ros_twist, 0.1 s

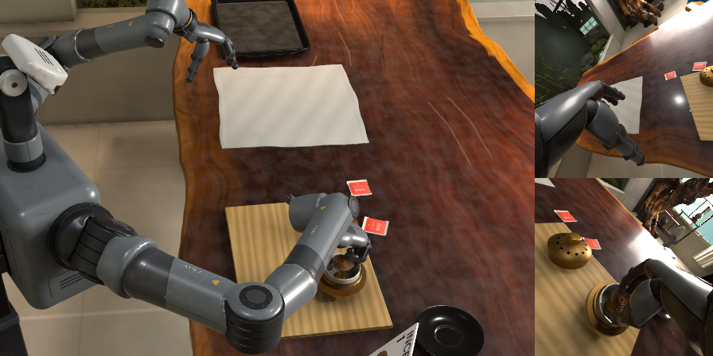R 589 -304 884, 1 1 -100, 97 -23 1, 44, tips 17 14 124, 26 74 125, 6 73 125, -13 42 58. L 578 182 1128, 0 0 -100, -100 0 0, 96, tips 17 13 122, 29 -106 123, 6 -107 125, -18 -107 121. Base. Camera -288 -1119 2100, 48 60 -64, 79 -61 3

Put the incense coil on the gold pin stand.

right_twist: {linear: {x: 0.000, y: 0.000, z: 0.000}, angular: {x: 0.00, y: 0.00, z: 0.00}}
right_gripper: {position: 0.045}
right_thumb: {thumb_x: -0.001, thumb_y: -0.019, thumb_z: 0.001}
right_index: {index_x: 0.000, index_y: 0.011, index_z: 0.000}
right_middle: {middle_x: 0.000, middle_y: 0.015, middle_z: 0.000}
right_ring: {ring_x: 0.000, ring_y: 0.000, ring_z: 0.000}
left_twist: {linear: {x: 0.000, y: 0.000, z: 0.000}, angular: {x: 0.00, y: 0.00, z: 0.00}}
left_gripper: {position: 0.096}
left_thumb: {thumb_x: 0.000, thumb_y: 0.000, thumb_z: 0.000}
left_index: {index_x: 0.000, index_y: 0.000, index_z: 0.000}
left_middle: {middle_x: 0.000, middle_y: 0.000, middle_z: 0.000}
left_ring: {ring_x: 0.000, ring_y: 0.000, ring_z: 0.000}
cmd_vel: {linear: {x: 0.000, y: 0.000}, angular: {z: 0.00}}
